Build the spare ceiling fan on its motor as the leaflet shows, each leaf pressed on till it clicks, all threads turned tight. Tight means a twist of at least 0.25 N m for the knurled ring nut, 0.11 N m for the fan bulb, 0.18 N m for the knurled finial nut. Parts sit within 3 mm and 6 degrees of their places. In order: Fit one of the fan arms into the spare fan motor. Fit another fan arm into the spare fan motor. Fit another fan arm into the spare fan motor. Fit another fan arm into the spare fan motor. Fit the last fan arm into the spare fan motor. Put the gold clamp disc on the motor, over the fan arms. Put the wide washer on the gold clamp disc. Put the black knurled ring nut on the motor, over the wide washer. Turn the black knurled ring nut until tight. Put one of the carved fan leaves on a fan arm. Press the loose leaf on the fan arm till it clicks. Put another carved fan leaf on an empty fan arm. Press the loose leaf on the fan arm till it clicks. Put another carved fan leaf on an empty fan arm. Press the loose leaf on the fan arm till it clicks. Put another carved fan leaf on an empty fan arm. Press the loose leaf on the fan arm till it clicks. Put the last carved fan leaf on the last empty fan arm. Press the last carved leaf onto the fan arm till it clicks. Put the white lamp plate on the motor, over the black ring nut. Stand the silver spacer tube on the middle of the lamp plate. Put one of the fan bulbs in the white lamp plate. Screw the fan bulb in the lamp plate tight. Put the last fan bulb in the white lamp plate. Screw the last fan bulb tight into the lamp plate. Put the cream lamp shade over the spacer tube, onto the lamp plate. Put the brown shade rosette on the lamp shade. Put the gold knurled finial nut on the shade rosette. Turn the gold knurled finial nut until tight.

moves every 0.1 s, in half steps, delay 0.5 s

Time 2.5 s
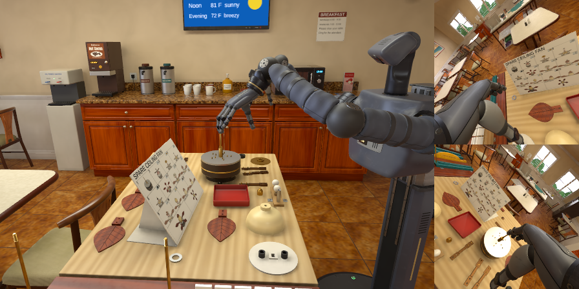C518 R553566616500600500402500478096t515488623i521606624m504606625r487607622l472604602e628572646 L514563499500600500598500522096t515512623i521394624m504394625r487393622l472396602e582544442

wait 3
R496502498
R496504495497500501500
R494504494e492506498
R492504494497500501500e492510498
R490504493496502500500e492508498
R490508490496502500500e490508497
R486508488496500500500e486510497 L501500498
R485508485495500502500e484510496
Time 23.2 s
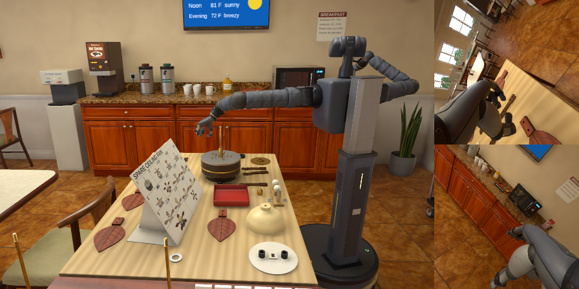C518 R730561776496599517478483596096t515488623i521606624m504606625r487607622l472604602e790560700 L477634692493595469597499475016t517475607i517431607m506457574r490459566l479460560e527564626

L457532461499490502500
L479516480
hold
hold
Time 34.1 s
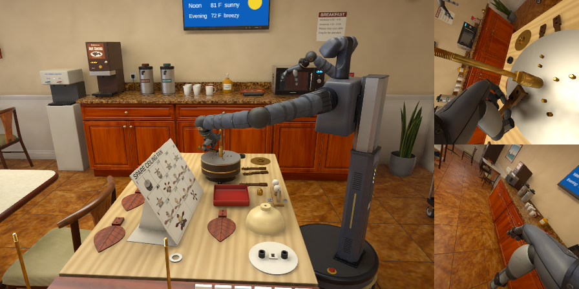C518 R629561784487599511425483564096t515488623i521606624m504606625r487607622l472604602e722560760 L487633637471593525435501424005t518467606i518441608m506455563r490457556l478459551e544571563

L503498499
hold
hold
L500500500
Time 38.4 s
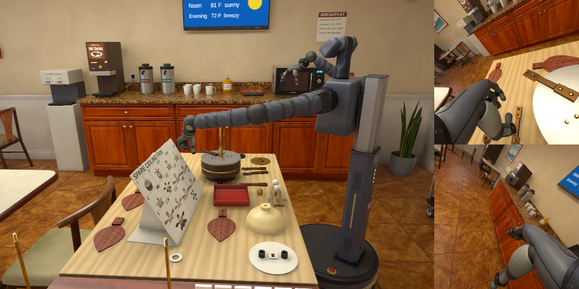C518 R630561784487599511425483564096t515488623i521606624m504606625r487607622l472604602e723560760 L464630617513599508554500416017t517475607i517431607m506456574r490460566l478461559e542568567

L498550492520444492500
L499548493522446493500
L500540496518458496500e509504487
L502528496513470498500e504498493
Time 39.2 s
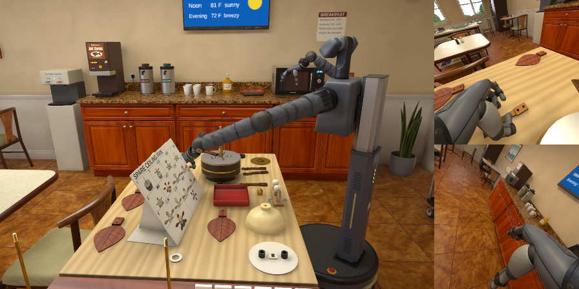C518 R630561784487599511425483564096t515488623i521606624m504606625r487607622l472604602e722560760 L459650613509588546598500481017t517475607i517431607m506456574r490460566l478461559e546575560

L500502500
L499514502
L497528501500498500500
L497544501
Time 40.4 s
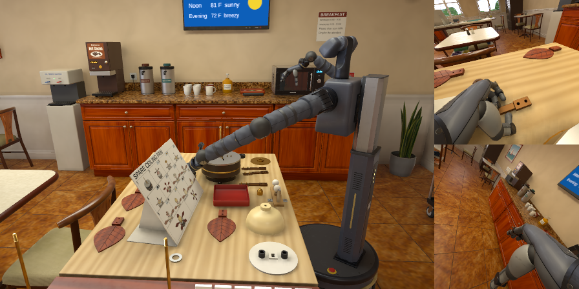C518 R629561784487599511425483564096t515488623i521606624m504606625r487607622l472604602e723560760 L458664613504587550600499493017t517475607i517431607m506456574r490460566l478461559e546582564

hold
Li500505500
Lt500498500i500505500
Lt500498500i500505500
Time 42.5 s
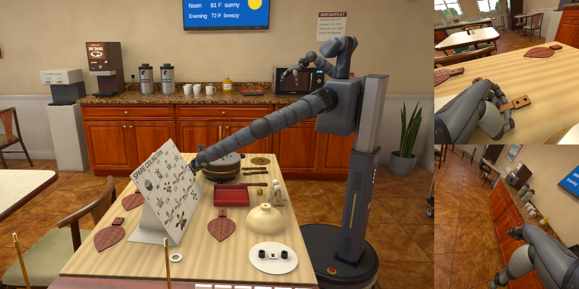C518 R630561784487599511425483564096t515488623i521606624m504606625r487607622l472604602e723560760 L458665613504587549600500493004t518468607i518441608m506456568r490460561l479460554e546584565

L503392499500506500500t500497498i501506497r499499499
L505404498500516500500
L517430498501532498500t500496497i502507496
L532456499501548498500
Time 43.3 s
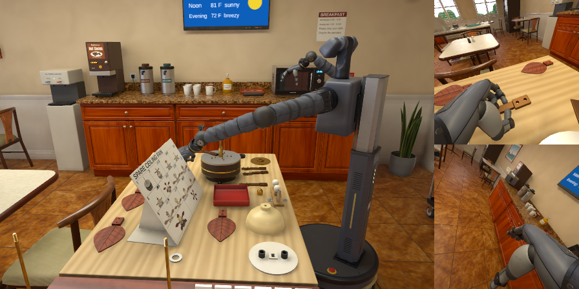C518 R630561784487599511425483564096t515488623i521606624m504606625r487607622l472604602e723560760 L459637613506587549599500488005t518468606i518441608m506455563r490458556l478459551e548568555

L559500500500556500500
L558502502500554500500e491500513
L545508501501540498500
L530512500501524498500
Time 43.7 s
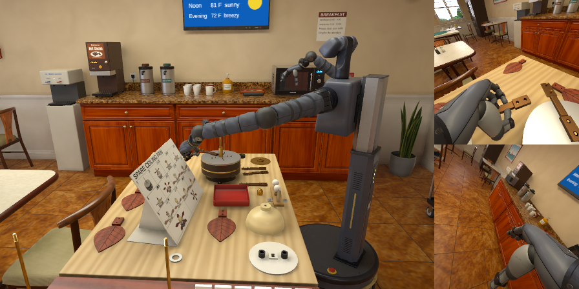C518 R629561784487599511425483564096t515488623i521606624m504606625r487607622l472604602e723560760 L469631612524587543588500452005t518467606i518441608m506455563r490458556l478459551e549569552

L514512499498512499500
L504504500
hold
hold
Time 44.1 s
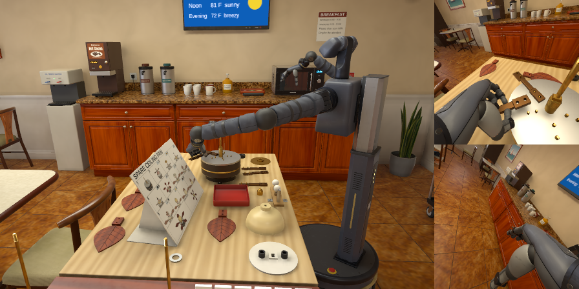C518 R629561784487599511425483564096t515488623i521606624m504606625r487607622l472604602e723560760 L482632611539587531562500421005t518467606i518441608m506455563r490458556l478459551e549569554

L504502502500502500500
L504506505500506500500
L504506505
hold
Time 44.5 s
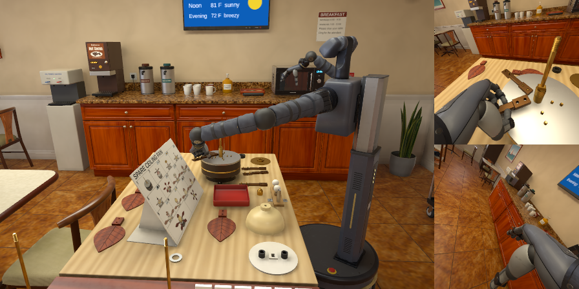C518 R629561784487599511425483564096t515488623i521606624m504606625r487607622l472604602e723560760 L486633611542587526552500415005t518467606i518441608m506455563r490458556l478459551e548570555

hold
hold
hold
L498502499
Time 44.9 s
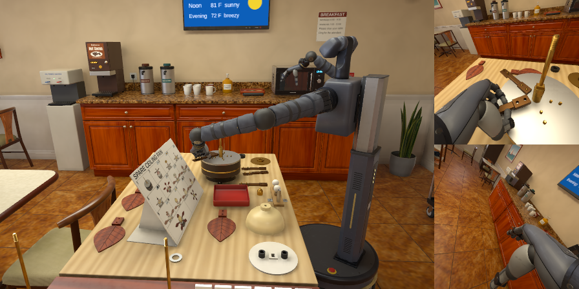C518 R630561784487599511425483564096t515488623i521606624m504606625r487607622l472604602e723560760 L487634612543587524550500413005t518467606i518441608m506455563r490458556l478459551e548570555

L498504499
L500506500
L500508500
L500508500
L500506500
hold
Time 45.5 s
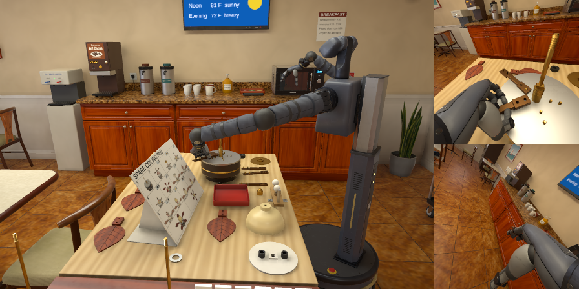C518 R629561784487599511425483564096t515488623i521606624m504606625r487607622l472604602e723560760 L487635612543587524550500413005t518467606i518441608m506455563r490458556l478459551e548571556

hold
hold
Lt500498499i501504498
Lt500501500i500501500
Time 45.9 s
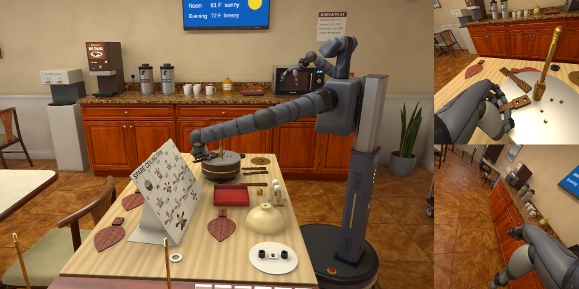C518 R629561784487599511425483564096t515488623i521606624m504606625r487607622l472604602e723560760 L487637612543587524550499413005t518467606i518441608m506455563r490458556l478459551e547572556

L500498500t500502500i500499500
L500492500t500503501i500497500
L500472500t500504501i500496499
L502446501500502500500t499507500i499491500m500501503r500501502l500501501
L505418503498508504500t499504499i499493500m500500506r501503503l501503503
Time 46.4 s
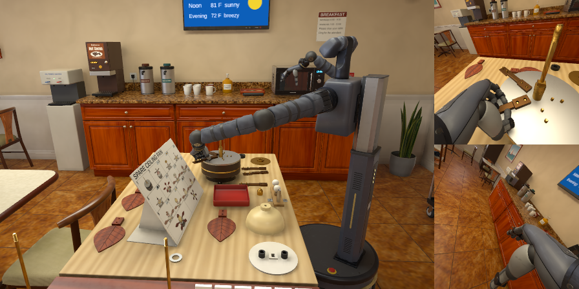C518 R629561784487599511425483564096t515488623i521606624m504606625r487607622l472604602e723560760 L487637612543587524550500413005t518467606i518441608m506455563r490458556l478459551e547572557

L508398506496514507500m500501507r500501506l501502505
L511390513495518509500i500499499m500500506r500501504
L519392519496518507500m500500505l500500502
L530398529496518507500r500500502l500500502e501472494
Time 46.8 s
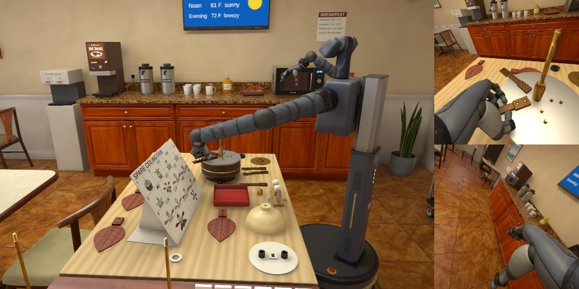C518 R629561784487599511425483564096t515488623i521606624m504606625r487607622l472604602e723560760 L487634612543587524550500413010t518471607i518438608m506455563r490458556l478459551e548571556

L538406539498518508500r500500502e502476496
L552420551498518508500r500500502e504482497
L563436561498518508500r500500502l501500502e503486499
L572456570498518508500r500500502
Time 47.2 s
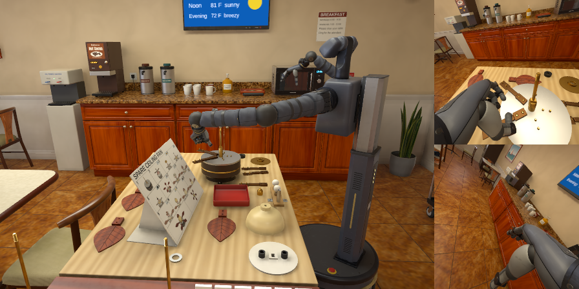C518 R630561784487599511425483564096t515488623i521606624m504606625r487607622l472604602e723560760 L488614613541589519542500409017t517475606i517431608m506456571r490460562l479461556e549565553

L576476574499518506500
L579492576499518506500r500500501l500500501
L581502577500518509500
L581510577500518509500
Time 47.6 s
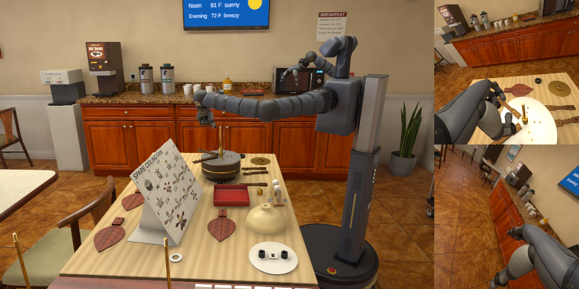C518 R630561784487599511425483564096t515488623i521606624m504606625r487607622l472604602e723560760 L496594621537592511530500404017t517475606i517431607m506456574r490460564l478461558e550560551

L576516574501516507500
L557524555502514505500e490496519
L536530535500510504500
L517520516
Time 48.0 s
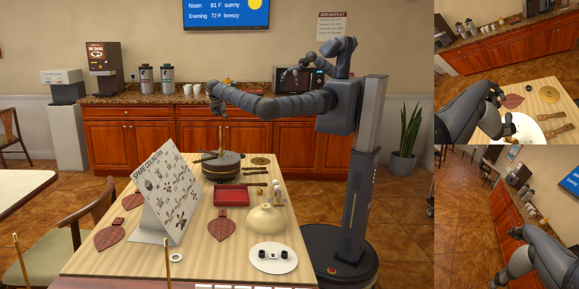C518 R630561784487599511425483564096t515488623i521606624m504606625r487607622l472604602e723560760 L513588637533594505516500401017t517475606i517431607m506456574r490460566l479461559e549559552

L505508503
hold
hold
B500500501
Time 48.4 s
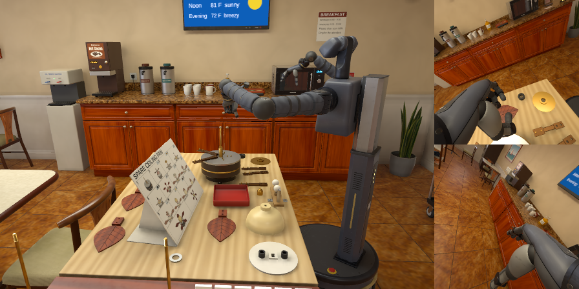C518 R630561784487599511425483564096t515488623i521606624m504606625r487607622l472604602e723560760 L528591651527596501504500400017t517475606i517431607m506456574r490460566l479461560e547559556

B500500507
B500500518
B500500532
R496498498 L497500496 B500500545
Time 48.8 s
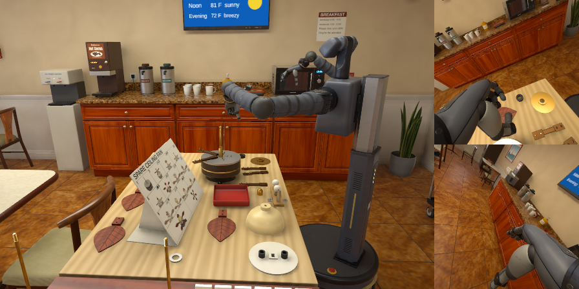C518 R629561784487599511425483564096t515488623i521606624m504606625r487607622l472604602e723560760 L530594653526597500502500400017t517475606i517431607m506456574r490460566l479461560e546559557

R495498497 L498500495 B500500555
B500500564
R499500497 B500500570
B500500574
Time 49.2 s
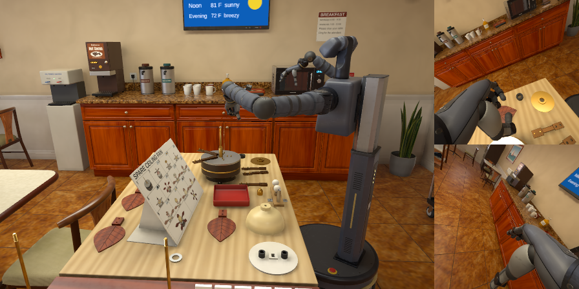C518 R626561783486599511424483562096t515488623i521606624m504606625r487607622l472604602e720560761 L530594650526597501504500400017t517475606i517431607m506456574r490460566l479461560e548559554

L501500498 B500500575
B500500574
B500500571
B500500566
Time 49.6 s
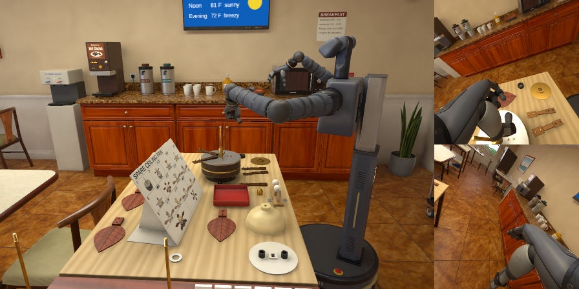C518 R602561774485599508415483549096t515488623i521606624m504606625r487607622l472604602e698560768 L528594628526597505520500402017t517475606i517431607m506456574r490460566l479461560e562559536

B500500558
B500500547
B500500535
R503500504 L500500504 B500500523
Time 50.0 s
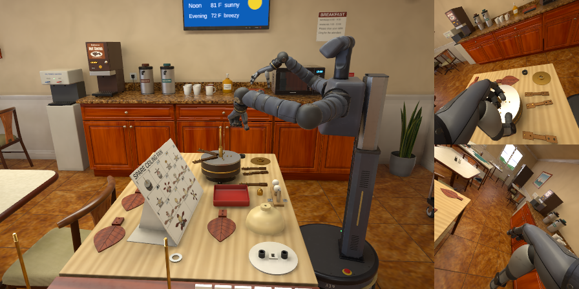C518 R571561756484599505406483529096t515488623i521606624m504606625r487607622l472604602e666560771 L532594596524597511542500409017t517475606i517431607m506456574r490460566l479461560e585559514

B500500510
R503500504 L498498504
hold
hold
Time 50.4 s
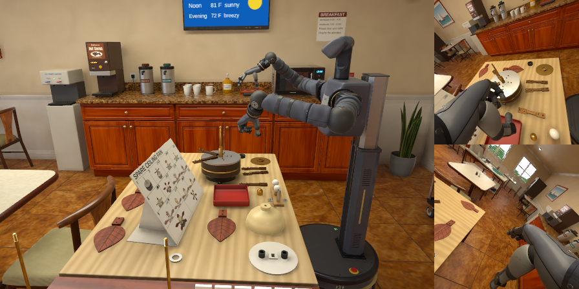C518 R550561736483599502402483512096t515488623i521606624m504606625r487607622l472604602e641560768 L540594572522596515557500418017t517475606i517431607m506456574r490460566l479461560e607559502

R500500500
hold
hold
hold
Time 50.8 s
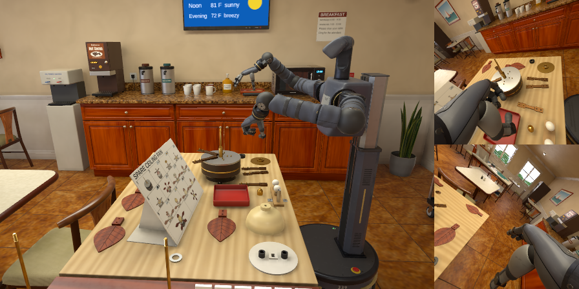C518 R546560732483599501402483508096t515488623i521606624m504606625r487607622l472604602e635560767 L542594568521596516561500420017t517475606i517431607m506456574r490460566l479461560e612559499

L503518520499504502500
L508540540497510505500
L511560560496516507500
L513570573496518507500
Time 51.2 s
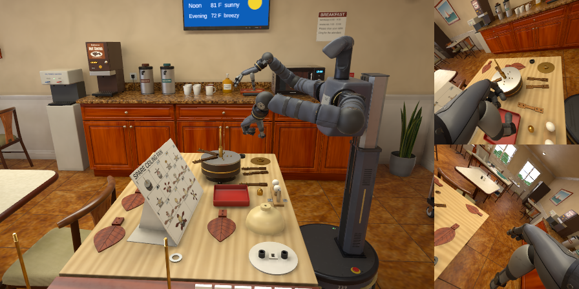C518 R546561732483599501402483508096t515488623i521606624m504606625r487607622l472604602e636560767 L542594568521597516560500420017t517475606i517431607m506456574r490460566l479461560e612559499

L515574578495518509500
L516576576495518509500
L516576576495520509500e455516528
L516576576497520510500
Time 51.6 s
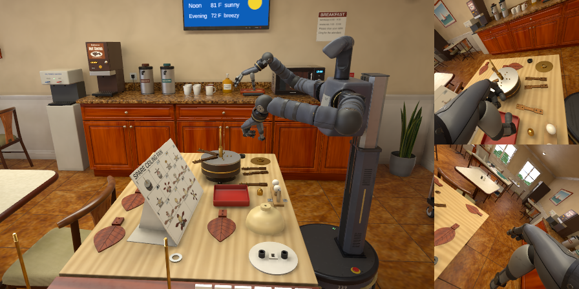C518 R546560732483599501402483508096t515488623i521606624m504606625r487607622l472604602e636560767 L543600573519597513556500417017t517475606i517431607m506456574r490460566l479461560e610560500

L516574576497518510500
L516576576497518510500
L516574576497520510500
L516574576499520511500e450530555
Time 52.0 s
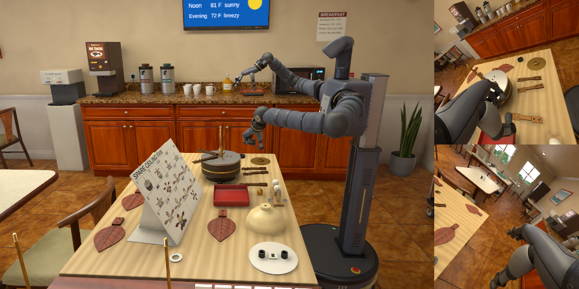C518 R546561732483599501402483508096t515488623i521606624m504606625r487607622l472604602e636560767 L546616590515599507544500410017t517475606i517431607m506456574r490460566l479461560e602564505

L516574576499518511500
L513572573499518511500
L512560558500516509500
L510542541499510506500
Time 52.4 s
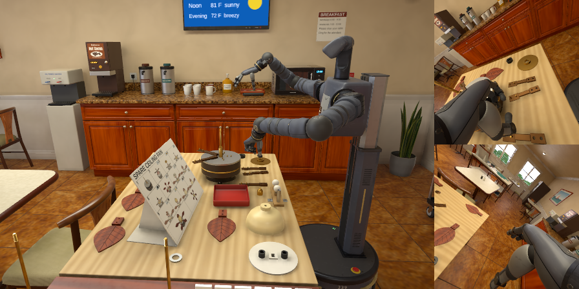C518 R546561732483599501402483508096t515488623i521606624m504606625r487607622l472604602e636560767 L549633607509600502530500405017t517475606i517431607m506456574r490460566l479461560e591570513

L505520521500504504500
hold
L500500500
hold
